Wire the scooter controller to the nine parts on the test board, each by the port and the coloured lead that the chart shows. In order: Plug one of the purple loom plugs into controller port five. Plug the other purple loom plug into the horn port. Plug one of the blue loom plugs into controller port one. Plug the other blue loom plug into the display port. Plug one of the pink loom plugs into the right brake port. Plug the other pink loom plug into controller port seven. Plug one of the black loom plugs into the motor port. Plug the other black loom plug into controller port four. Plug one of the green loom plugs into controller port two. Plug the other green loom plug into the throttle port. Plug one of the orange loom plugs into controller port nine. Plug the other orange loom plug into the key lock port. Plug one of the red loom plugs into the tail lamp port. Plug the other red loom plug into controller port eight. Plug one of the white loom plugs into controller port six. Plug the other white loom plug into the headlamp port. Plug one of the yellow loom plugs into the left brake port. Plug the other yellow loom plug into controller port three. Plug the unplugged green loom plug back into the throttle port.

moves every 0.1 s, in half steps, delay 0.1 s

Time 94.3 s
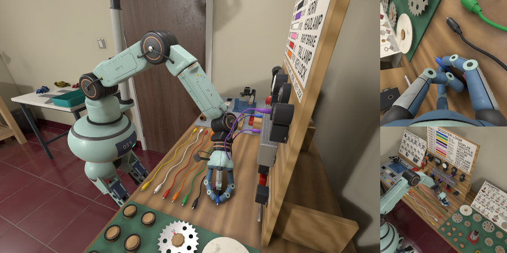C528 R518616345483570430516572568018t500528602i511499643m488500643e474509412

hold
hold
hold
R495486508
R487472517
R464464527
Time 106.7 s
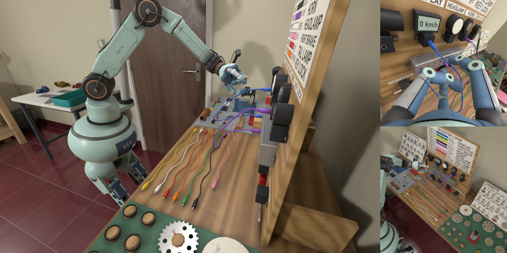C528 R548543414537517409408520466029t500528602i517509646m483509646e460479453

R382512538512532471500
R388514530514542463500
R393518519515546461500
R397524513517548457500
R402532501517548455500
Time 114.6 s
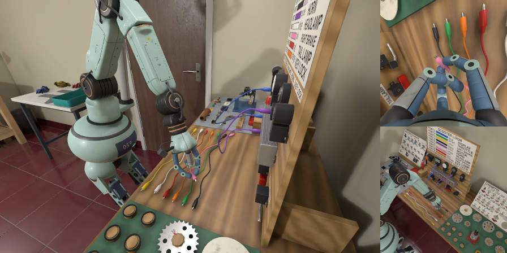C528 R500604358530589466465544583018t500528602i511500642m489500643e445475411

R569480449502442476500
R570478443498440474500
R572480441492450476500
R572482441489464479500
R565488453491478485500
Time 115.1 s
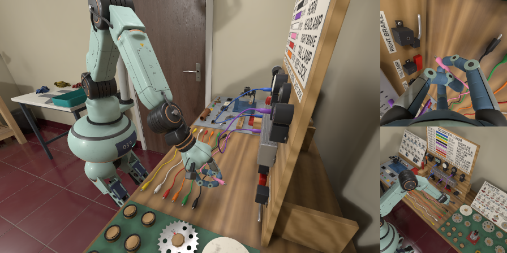C528 R519599345559580489437554556018t500528602i511500642m489500643e445484398

R550494469495490490500
R533496482
R514498493
hold
hold
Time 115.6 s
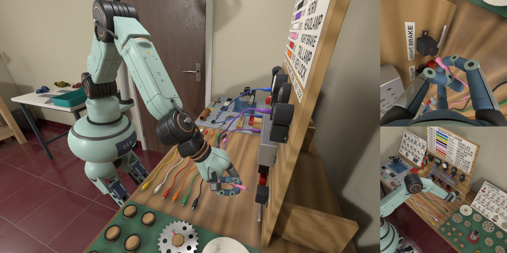C528 R530597338565575493436561547018t500528602i511500642m489500643e449491393

R506502496
R512504493
R515504491500502502500
R515504489
R515504491
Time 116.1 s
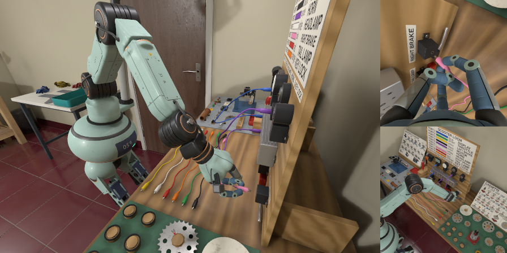C528 R532597336565575492436560547018t500528602i511500642m489500643e450493392

R514504497
R512502497
R508500497502500500500
R508498495514500495500
R508498493521500491500
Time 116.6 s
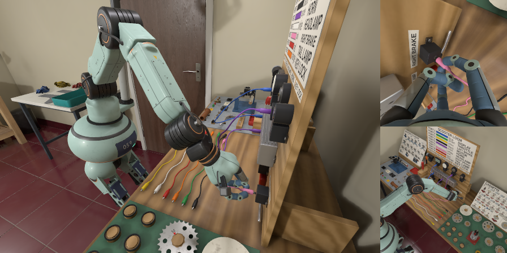C528 R535598335565576492436560548018t500528602i512500642m489501643e451495391

R506500494504500498500
R508500497480500507500
R510498503469500512500
R508500501471500512500
R506500500494500502500
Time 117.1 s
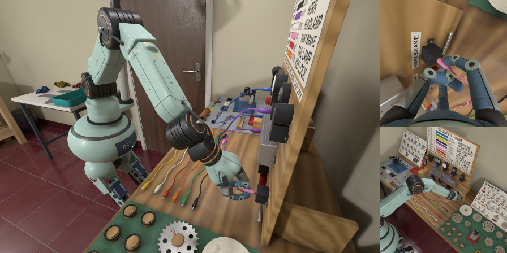C528 R536598335564576489435561545019t500528602i512501643m489503643e452495392

R504500496518500493500
R504500496516500493500
hold
hold
hold
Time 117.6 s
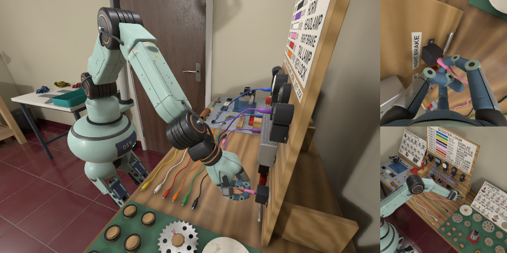C528 R536597334565576492436560547019t500528602i512501643m489504643e452495391

hold
Rt500500498i500502497m500501497
Ri508505499m492505499
Ri508505499m492505499
Rt500500501i509505498m491505498
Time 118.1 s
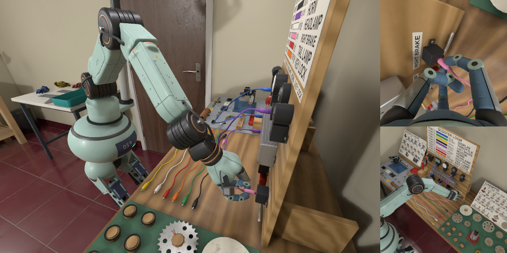C528 R537597334565576492436560547024t500528600i515504641m486506642e452495391

R500500500502500500500i506505502m494504502
Rt500500502i500503504m499502504
Ri494501503m504499503
Ri494500503m504499503
Ri496500502
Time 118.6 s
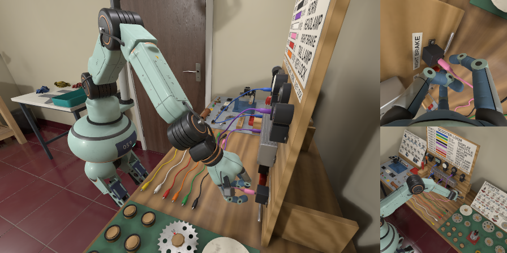C528 R537597334565576492436560548031t500528602i519509644m481510645e452496391

hold
hold
R488498505495500488500
R476494506491502479500
R480494501493502484500
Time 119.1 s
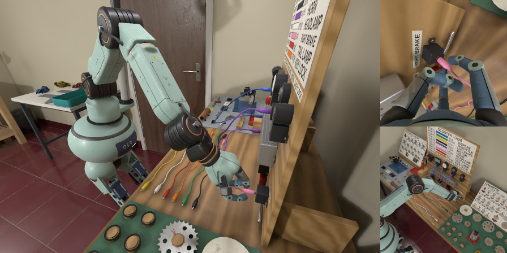C528 R535597335569572490439564546029t500528602i517509646m483509646e451495391

R494498500498500494500
hold
hold
Ri492495500m509496500
Ri482490490m518490490
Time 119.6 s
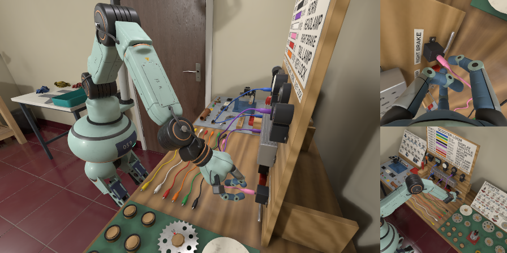C528 R534597335572568489442568545029t500528602i516509646m483509646e450493391

Ri482490489m518490489
Ri483490488m517490488
Ri482493488m518492488
R502500498i481495488m519495488
Ri481496488
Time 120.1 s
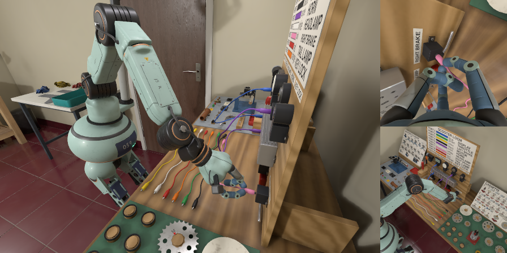C528 R533597336572569489442568545015t500528603i509501643m491502643e449493391

Rt500500499
Rt500500498
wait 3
R510500497
R514500497
R520500495
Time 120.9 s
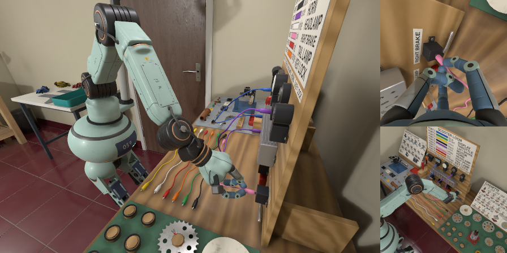C528 R533597335572569489442568545016t500528600i509502643m491502643e450493391

R524500492
R526498492
R522498493
R519496491
R517498491
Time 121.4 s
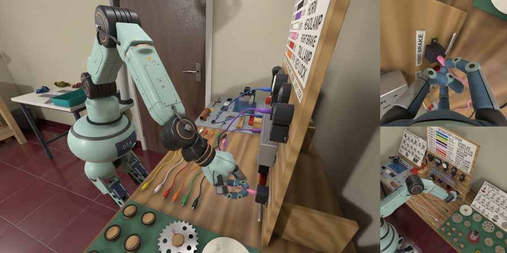C528 R535596335571569489442568545018t500528601i509507643m491507643e450494391

R515498491
R512500495t500500501
R502504502
R492508507t500500502
R492506505
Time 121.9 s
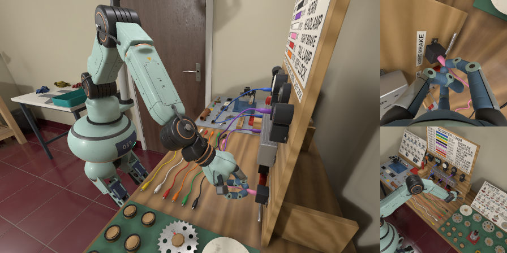C528 R535596335572569489442568545018t500528601i509506643m491506643e450494391

R496500502
hold
hold
R504498498
R510498495
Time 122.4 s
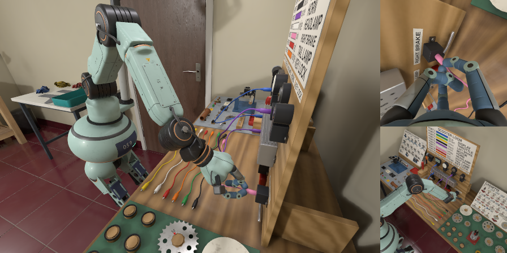C528 R534597336572569489442568545014t500528603i508502642m492502642e450493391

R518498493
R522498493
R526500492
R529500490
R527498488
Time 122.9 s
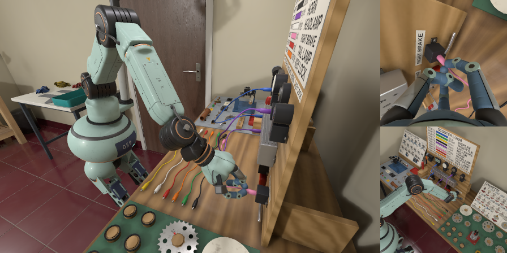C528 R535596335572569489442568545018t500529603i508507643m492507643e450494391

R523498486
R521500489
R518502493t500500498
R506508500
R494512506
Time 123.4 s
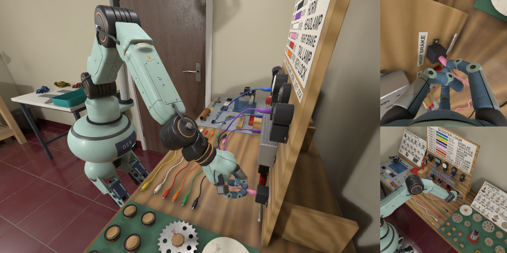C528 R536595334571569489441567545021t500528602i508510643m491511644e450494391

R496510506
R500504502
hold
R502500500
Rt500500502i500502499m500502499
Ri508505499m492505499
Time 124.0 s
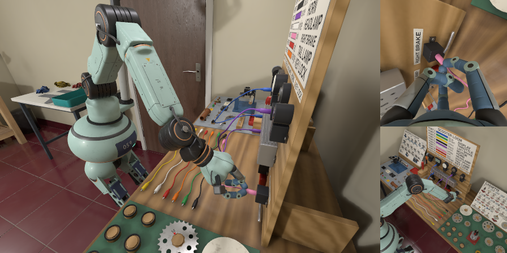C528 R534597336572569489442568545014t500528601i508502642m492502642e450494391

hold
Rt500500499i508505499m491505499
Rt500500498i508505503m492505503
Ri504503504m497503504
Ri500501504m501501504
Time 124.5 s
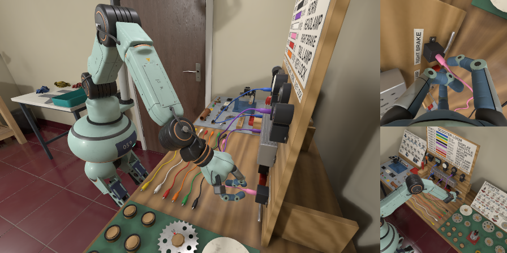C528 R535597335572568489442568545028t500528601i517508641m483508641e450494391

Rt500500501i498500503m502500503
hold
Rt500500502m501500501
Rt500500501
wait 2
R498498498
R496496498
